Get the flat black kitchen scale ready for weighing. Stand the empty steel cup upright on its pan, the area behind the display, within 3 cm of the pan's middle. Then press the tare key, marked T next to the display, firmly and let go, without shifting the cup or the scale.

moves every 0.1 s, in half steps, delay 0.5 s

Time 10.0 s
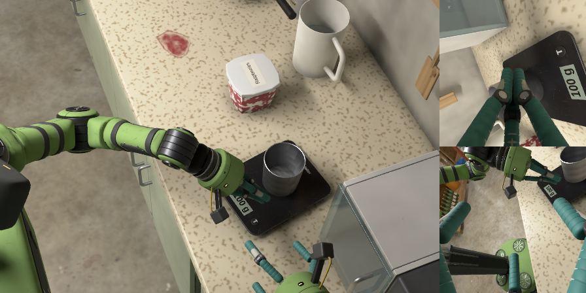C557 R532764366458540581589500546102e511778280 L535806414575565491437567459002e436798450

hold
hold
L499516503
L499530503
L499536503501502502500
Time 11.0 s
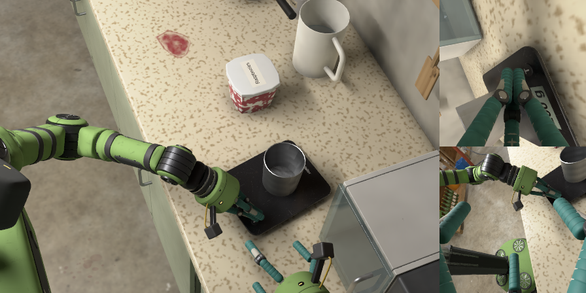C557 R532764366458540581589500546102e511778280 L534820413575565487436565460002e431802449

L496492498
L492470495499500503528
L487440491e516480514
L484416489500500500540e521474515
L479408485500500500539e526470514
L475408483500500500540e528472511
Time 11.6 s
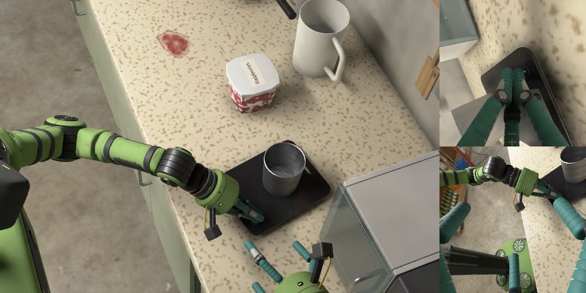C557 R532764366458540581589500546102e511778280 L534820413575565487436566461002e430802449

L473412479500500500540e530472509
L472412478500500500520
L469414477
L469416477
L473434479
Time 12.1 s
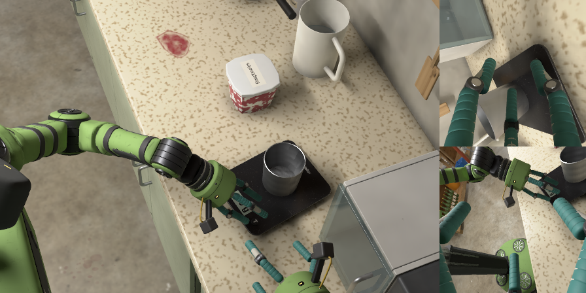C557 R532764366458540581589500546102e511778280 L531806411574565487435565461068e435797452

L480452484
L487474491
hold
hold
hold
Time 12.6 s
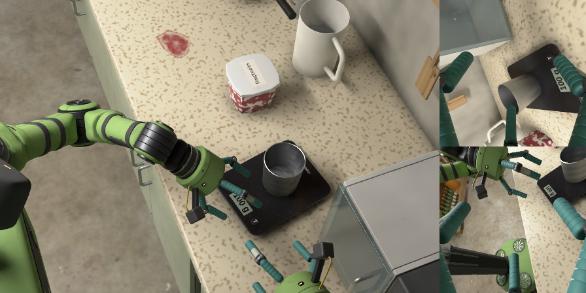C557 R532764366458540581589500546102e511778280 L524786406575565487436566461099e442791453

hold
hold
hold
hold
hold
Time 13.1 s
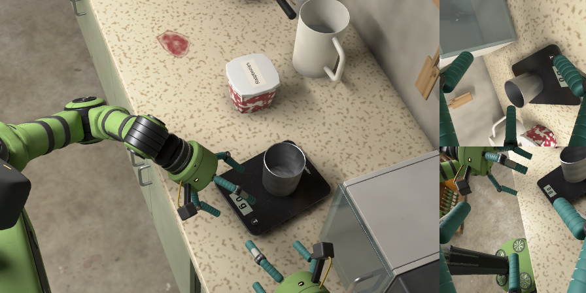C557 R532764366458540581589500546102e511778280 L522782405574565487435565461099e444790452

hold
hold
hold
hold
hold
